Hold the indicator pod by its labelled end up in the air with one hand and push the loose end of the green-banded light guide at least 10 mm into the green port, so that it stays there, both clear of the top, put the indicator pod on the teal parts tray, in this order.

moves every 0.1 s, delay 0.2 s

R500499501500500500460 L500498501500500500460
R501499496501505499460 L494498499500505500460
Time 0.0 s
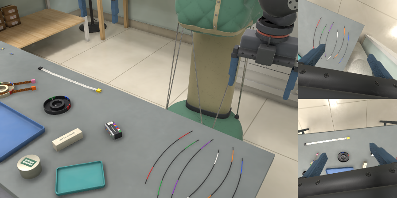C536 R457589483500600500589500453110e385553585 L559597390500600500589500454110e677558433

R503499487503512498460 L484499494500512500460
R504501477504522497467 L475501490500520500460
R506503470506531495500 L469502487500527500460
R507504468506537493500e510503468 L467503487499532500460
R508505469506541492500e508504473 L468504488499534500474e460501489
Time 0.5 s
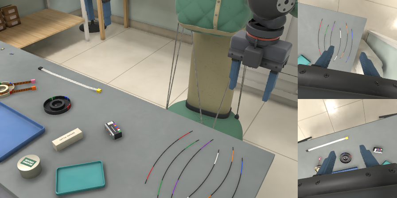C536 R459590474505600505571500430062e388553576 L550597386500600501573500432046e668559429

R507506472504541491500e506508481 L472504490500533500500e466502491
R507507474503540490500e504512487 L473504490500533500500e465504491
R507509474501541489500e502514492 L474507490499534500500e465506492
R506510473499541489500e501513496 L475508490499533501500e468506493
R505511474498540489500 L476509491499533501500
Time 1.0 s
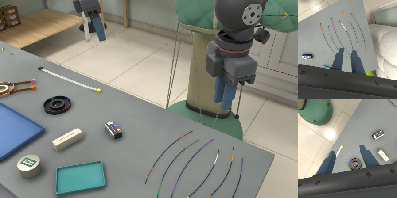C536 R462595458526597502505501400062e390556569 L534601380501600500521500402020e652559425

R505512475497539489500 L478510492500533500500
R505513476495536490500 L478511492500533500500
R504514477494532491500 L479512491499533500500
R503515479493527493500 L480514492499533500500e471508497
R503517480494522494500 L481515493500533500500e471507497
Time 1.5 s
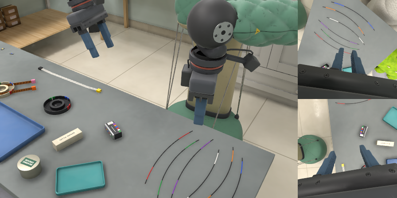C536 R464602444536590475442501419062e389563571 L522607375500600500461500408020e639562423

R503518482494516495500e502512494 L482516492500533501500e471509499
R503520484495510497500e502507494 L483518492500533501500e472511498
R502517487497506499500e504513490 L487516494499528500500
R502512492499503500500e504514489 L491511497499519500500e480509500
R502508496499502500500e503509492 L495507498499513500500
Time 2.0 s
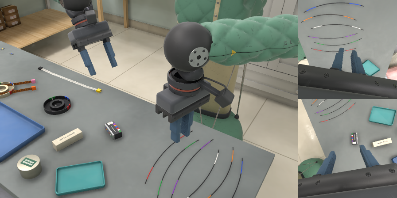C536 R465612435534585459423500437062e389567571 L512617371500600500417501444020e629565422

R505507496e503493490 L496508499500511500500e487510501
R507506495499501499500e505466486 L495504499500511501500e486505500
R503506495499502500500e507446486 L496506499500510501500e484507500
R498508497500502500500e510438486 L496509498500512500500
R498511496500503500500e515441481 L495512498500515500500
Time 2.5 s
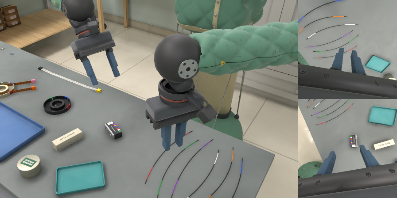C536 R467617432534584457421500439062e390555568 L509621369500600500407500463020e626567422

R499513495500503500500e519447477 L494513497500517500500
R500515495500503501500e521457474 L494514497499517500500
R501521495500504501500e527458468 L492521497499522500500
R502530494500505501500e533460460 L490529497500528500500
R501533494500504500500e534469458 L492535497500526500500
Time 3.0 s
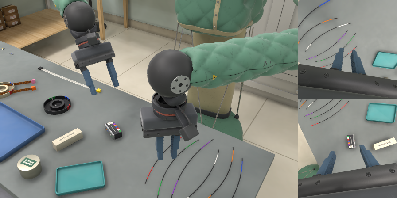C536 R466626429531584455417500444062e400526559 L506629368500600500400500494020e621570422

R500531496500504500500e531480461 L495535497500519501500
R500524499500504501500e523492469 L497529499500510501500
R501517501e516500477 L499521501499504500500
R501508502e507507485 L500509501499501500500
R501502502500501500500 L501503502
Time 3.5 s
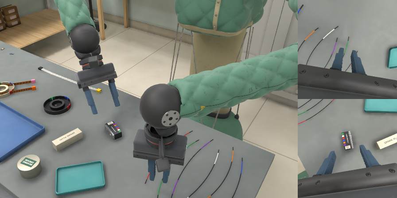C536 R465640427528584453414500449062e414511544 L503646366500600500403500523020e616578423

hold
hold
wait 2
R502499501 L500498501
R502498502 L500497502
R502497502
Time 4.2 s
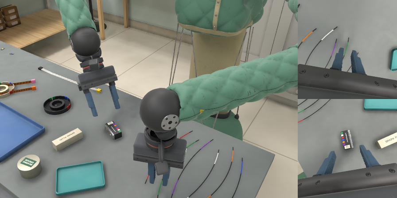C536 R465641427528584453413500450062e416510542 L503647366500600500403500523020e616578423

L501497501
hold
hold
R503509495500499500500 L501509499
R504518490500498500500 L502518497
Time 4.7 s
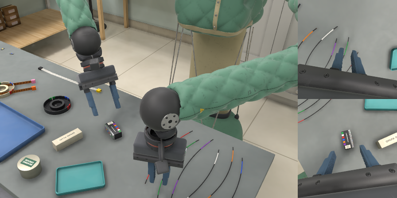C536 R466641427528584453413500450062e416509542 L503646366500600500403500523020e617578423

R504522491 L502519498
R503517495 L501511499
R503511499500500501500 L501505501
R502506500 L501502502
R502502500 L501502502
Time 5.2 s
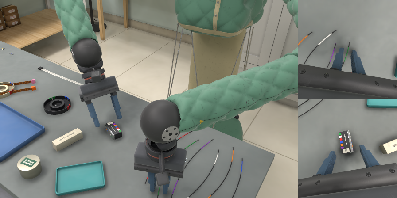C536 R467650423528584454414500448062e417517536 L503654365500600500403500523020e616582424

hold
hold
R501499501500500500460
R501498501500500500460
R501498501500500500460
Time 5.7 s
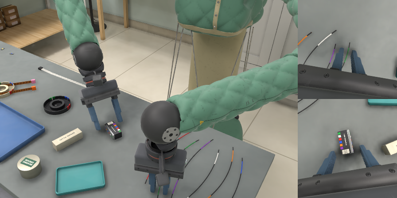C536 R467651423528584454414500448062e417518535 L503654365500600500403500523020e616582424

R501498501500500500461
hold
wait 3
L500501501500500500497
hold
hold
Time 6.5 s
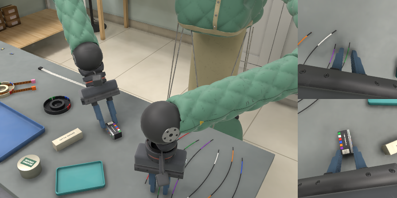C536 R467651423528584454414500448029e417518536 L503654365500600500403500523020e616582424

L501501501500500500497
hold
L501501502500500500497
hold
L500501502500500500497
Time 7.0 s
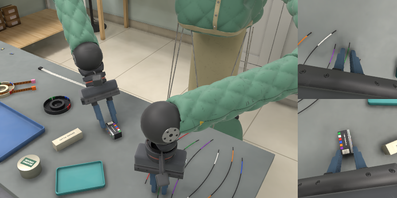C536 R467651423528584454414500448029e417518536 L503654365500600500403500523012e616582424

hold
L500501501500500500497
hold
hold
hold
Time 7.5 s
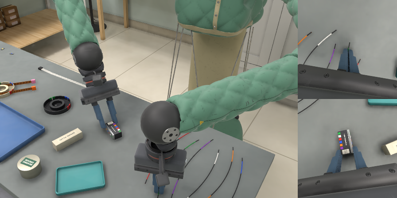C536 R467651423528584454414500448029e417518536 L503654365500600500403500523002e616582424

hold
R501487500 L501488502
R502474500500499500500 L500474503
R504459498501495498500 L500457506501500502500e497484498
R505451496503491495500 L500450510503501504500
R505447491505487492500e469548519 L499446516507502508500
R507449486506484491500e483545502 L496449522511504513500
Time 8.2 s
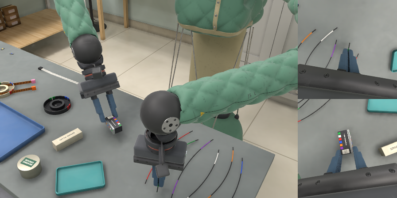C536 R468640422531584456417502445029e409521544 L503643367498600501403498523002e619576423

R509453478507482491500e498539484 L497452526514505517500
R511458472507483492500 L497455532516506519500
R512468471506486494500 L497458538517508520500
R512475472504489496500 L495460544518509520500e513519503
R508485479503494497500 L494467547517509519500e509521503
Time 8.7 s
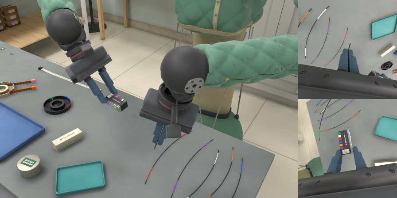C536 R472616412553582478437520425029e408535539 L501618380474594523409468528002e631577423

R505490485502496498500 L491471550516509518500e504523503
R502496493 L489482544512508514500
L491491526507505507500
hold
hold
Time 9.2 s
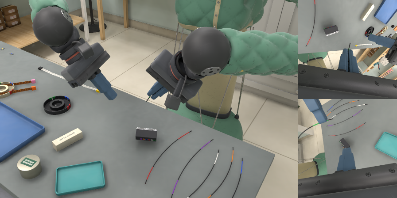C536 R474611403558581487445526420000e413537531 L498605402455574550427437528002e637585424

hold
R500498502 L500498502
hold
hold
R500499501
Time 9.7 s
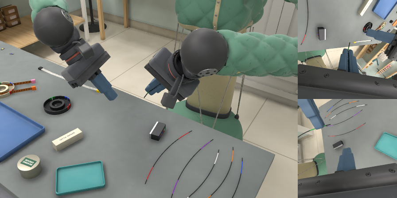C536 R475611403557581487445526421000e413537532 L497604403455573552428437528002e637585424

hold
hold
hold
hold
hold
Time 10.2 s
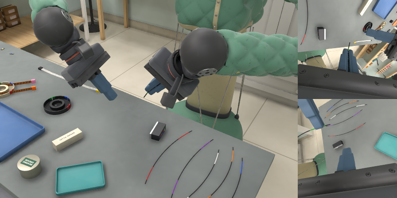C536 R475611403557581487445526421000e413537531 L497604403455573552428437528002e637585424

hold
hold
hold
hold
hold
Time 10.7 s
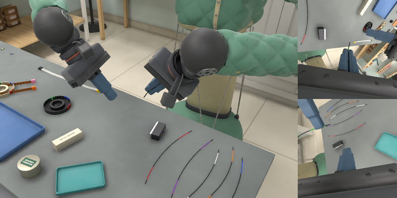C536 R475611403557581487445526421000e413537532 L497604403455573552428437528002e637585424

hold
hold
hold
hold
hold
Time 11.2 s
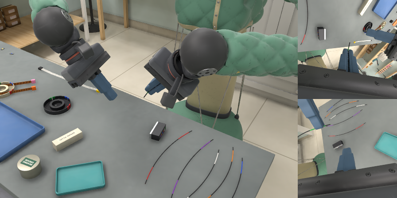C536 R475611403557581487445526421000e413537532 L497604403455573552428437528002e637585424

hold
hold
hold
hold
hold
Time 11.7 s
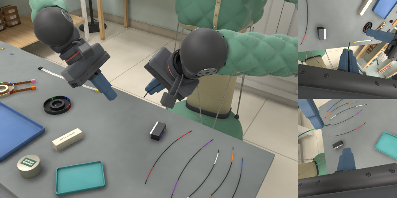C536 R475611403557581487445526421000e413537532 L497604403455573552428437528002e637585424

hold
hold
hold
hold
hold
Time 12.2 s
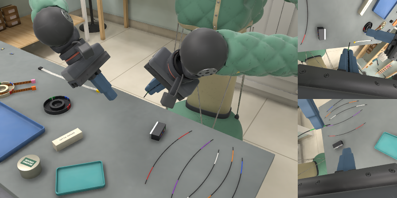C536 R475611403557581487445526421000e413537532 L497604403455573552428437528002e637585424

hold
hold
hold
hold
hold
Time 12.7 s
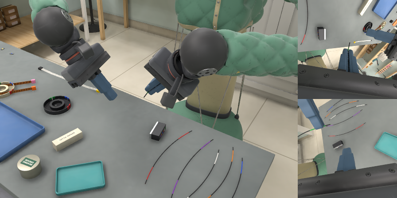C536 R475611403557581487445526421000e413537532 L497604403455573552428437528002e637585424

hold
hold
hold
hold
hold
